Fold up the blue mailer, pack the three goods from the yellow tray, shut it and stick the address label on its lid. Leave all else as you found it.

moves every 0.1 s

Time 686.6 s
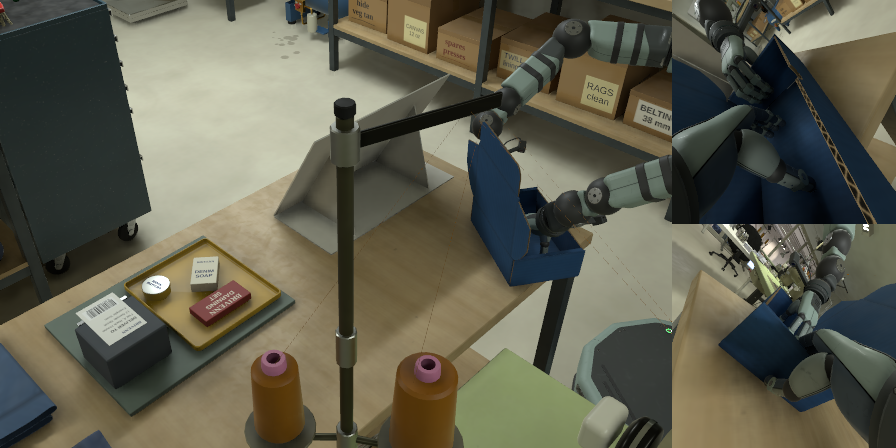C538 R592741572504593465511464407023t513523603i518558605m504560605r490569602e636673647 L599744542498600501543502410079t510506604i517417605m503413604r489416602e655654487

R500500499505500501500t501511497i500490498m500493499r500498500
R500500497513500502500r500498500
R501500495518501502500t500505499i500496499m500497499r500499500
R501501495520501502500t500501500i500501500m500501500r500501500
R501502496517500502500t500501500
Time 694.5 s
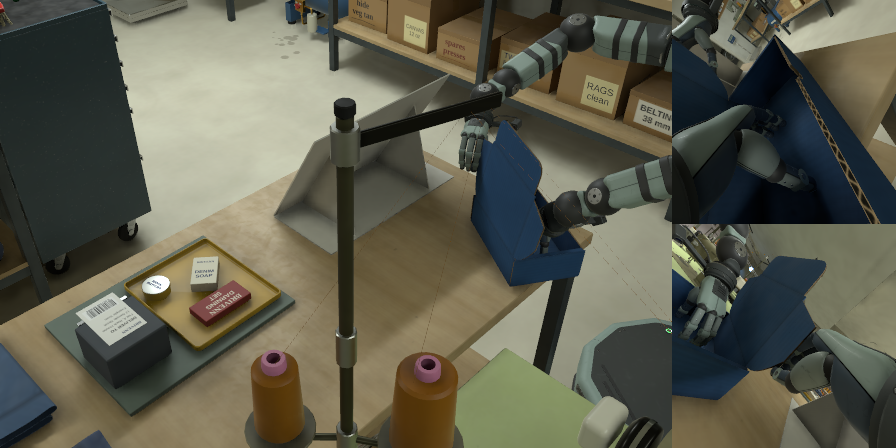C538 R574718581481577440472437428000t513536602i517546604m504547604r489549602e645676662 L599744542498600502543503410078t510506604i518417605m503413604r489416602e656654487

R520502493495502501500t500494502i501504501
R518501487492502503500i501503501
R515501483490503504500
R511500479490505504500i500504501
R507499477491507503500i500505501
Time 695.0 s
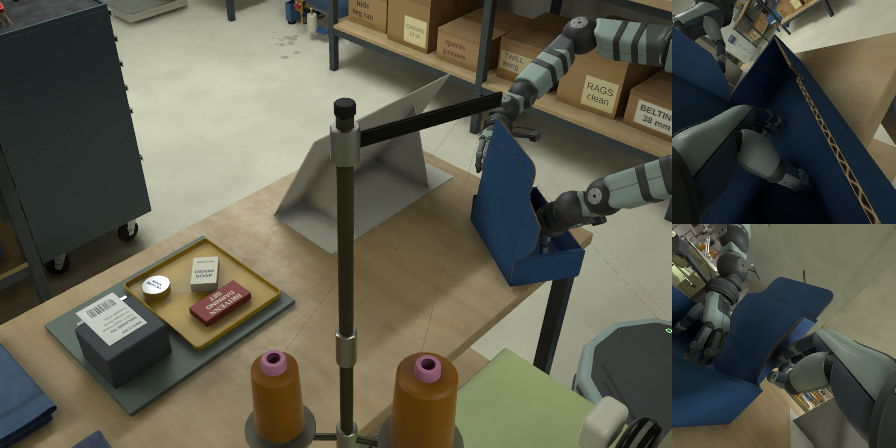C538 R581718576473568432472427438005t513530604i518547605m503549605r489549602e648680666 L599744542498600502543503410078t510506604i518418605m503413604r489416602e656654487

R505499475494508502500
R502499476496509502500i501506502
R500500478497509502500
R499501479497508502500e496512491
R498502481497507501500
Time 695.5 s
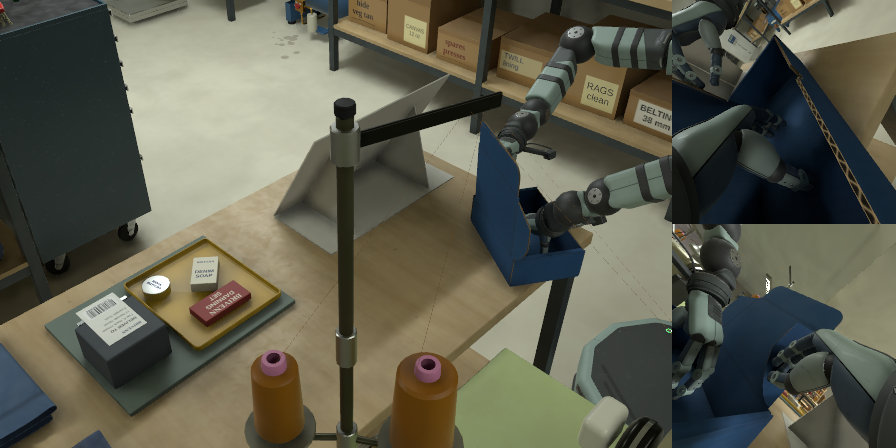C538 R582717565460561431466421449007t513530604i518550606m503548605r489549602e647685663 L599744542498600502543503410078t510506604i518418605m503413604r489416602e655654487

R498503486498505501500
Ri500501500
R501500503502500499500
R504499513505497497500i500499499r500501501
R505499521506496496500i500498499
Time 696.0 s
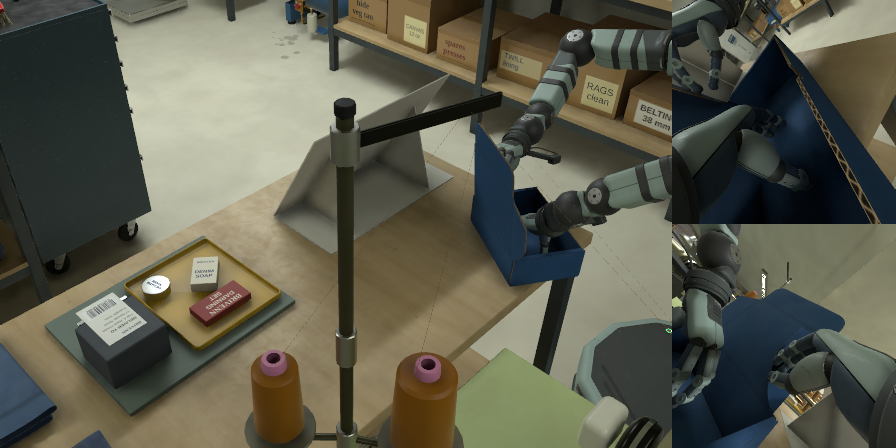C538 R583717565459562433464422449007t513530604i518551606m504549605r489549602e647685663 L599744542498600502543503410078t510506604i518417605m503413604r489416602e655654487

R507499523507496496500
R508499523507496496500
R510499521508495495500
R511500520508494495500
R511500520508495495500
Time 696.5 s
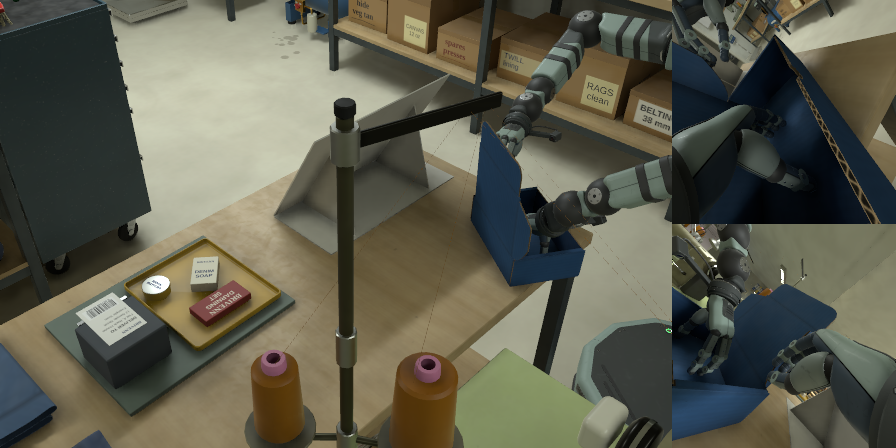C538 R588717576468572438463431438007t513530604i518549605m504549605r490549603e654677672 L599744542498600502543503410078t510506604i518418605m503413604r489416602e655654487

R508501514506496497500i500499500
R503500506
hold
hold
R505501493504499498500t500499500i500501500m500501500r500501500 L506514496
